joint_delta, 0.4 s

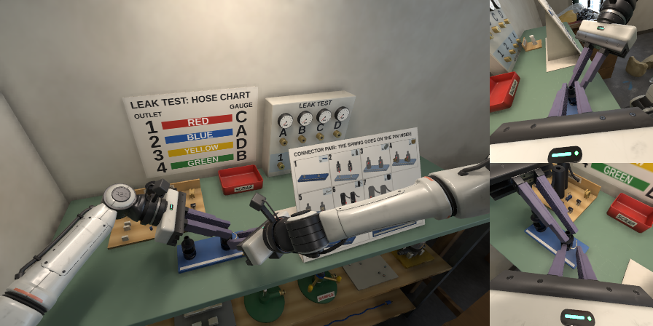R joints 88 42 -119 112 -152 38 -106, 533 -89 48, 58 37 -73, 54 -84 -1, 24. L joints 50 12 -43 59 94 -72 -73, 549 -61 83, -6 -86 -51, -100 7 0, 18. Torso joints 390. Base. Camera 156 -20 557, 80 -19 -56, -23 -97 0

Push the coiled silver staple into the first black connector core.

R499503500504497502501494 B500500500
